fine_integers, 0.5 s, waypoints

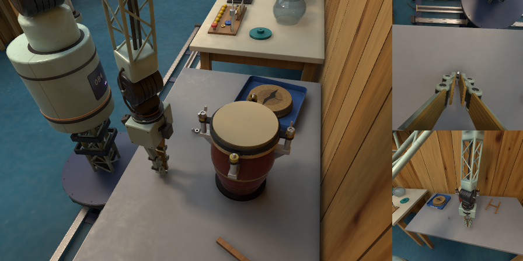R 442 -325 717, 0 0 -100, 26 96 0, 10. Base. Camera 678 -870 1470, -13 68 -72, 99 13 -7
44215,-32516,71741,-4169,-31121,43,1027,0,0,0

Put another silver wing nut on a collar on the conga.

44217,-32514,72588,-3830,-31165,44,0,11,46,1
